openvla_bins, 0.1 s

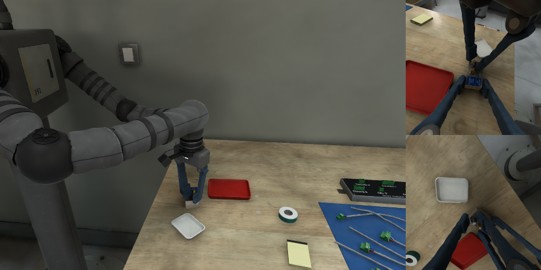R -32 182 769, 0 92 40, -80 -24 55, 21. L -37 178 833, 5 93 -35, -100 3 -7, 39. Camera 528, 0 -91 -41

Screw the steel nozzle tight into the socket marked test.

129 128 128 129 87 110 57 128 128 128 128 128 128 54
